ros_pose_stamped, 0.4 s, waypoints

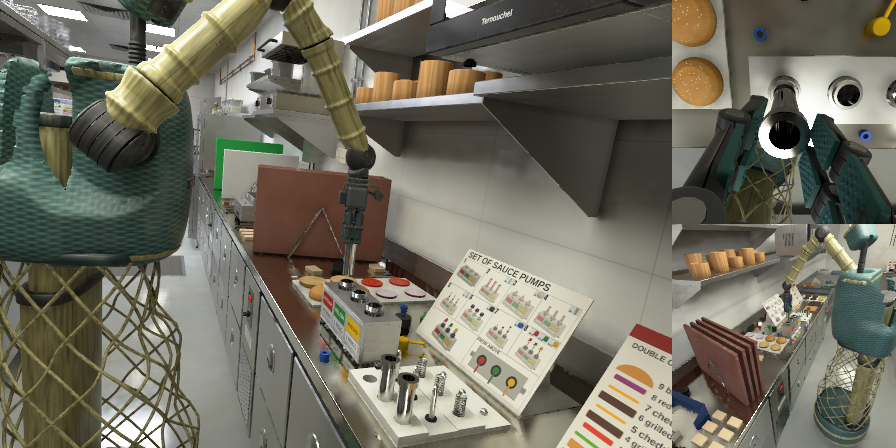R 668 -10 275, 0 0 -100, -3 -100 0, 39. Base. Camera 462 -1249 544, 12 97 -19, 99 -10 11
pose: {position: {x: 0.6679, y: -0.0096, z: 0.2747}, orientation: {x: -1.000, y: 0.015, z: 0.001, w: 0.002}}
gripper: {position: 0.0391}
base: {forward: 0.0000, left: 0.0000, turn_left: 0.000}

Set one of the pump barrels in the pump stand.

pose: {position: {x: 0.6670, y: -0.0100, z: 0.2168}, orientation: {x: -1.000, y: 0.015, z: -0.001, w: 0.001}}
gripper: {position: 0.0277}
base: {forward: -0.0001, left: 0.0000, turn_left: 0.000}
